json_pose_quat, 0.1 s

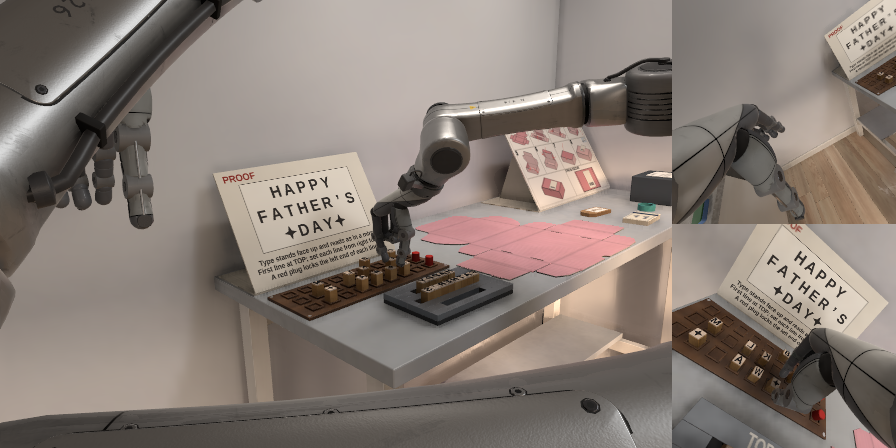R 769 -209 52, 0 0 -100, 100 -6 0, 10, tips 16 32 134, 17 69 136, 7 47 80, -11 43 71. L 584 336 280, 0 0 -100, -100 0 0, 104, tips 9 10 133, 25 -112 135, 6 -113 135, -11 -113 131. Base. Camera 142 495 364, 72 -65 -25, -68 -73 -5
{"right": {"position": [0.769, -0.209, 0.052], "rotation": [0.002, -0.729, -0.684, 0.000], "gripper": 0.010, "thumb": [0.016, 0.032, 0.134], "index": [0.017, 0.069, 0.136], "middle": [0.007, 0.047, 0.080], "ring": [-0.011, 0.043, 0.071]}, "left": {"position": [0.584, 0.336, 0.280], "rotation": [0.001, 0.707, -0.707, 0.000], "gripper": 0.104, "thumb": [0.009, 0.010, 0.133], "index": [0.025, -0.112, 0.135], "middle": [0.006, -0.113, 0.135], "ring": [-0.011, -0.113, 0.131]}, "base": [0.000, 0.000, 0.000]}

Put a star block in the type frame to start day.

{"right": {"position": [0.769, -0.209, 0.051], "rotation": [0.001, -0.728, -0.686, 0.000], "thumb": [0.015, 0.033, 0.134], "index": [0.016, 0.070, 0.135], "middle": [0.007, 0.047, 0.079]}, "left": {"position": [0.585, 0.336, 0.280]}}
